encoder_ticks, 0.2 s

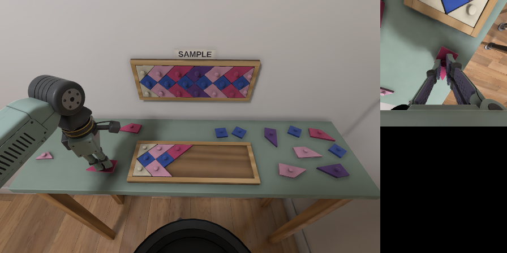R joints -105 94 78 124 80 98 48, 513 269 45, 0 0 -100, -93 -38 0, 10. Torso joints 583. Base. Camera 235 2 511, 67 2 -74, 3 -100 0
852,3120,2932,3454,2956,3162,2598,10,583,0,0,2048

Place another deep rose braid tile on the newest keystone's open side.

859,3147,2912,3467,2920,3160,2447,0,583,0,0,2048
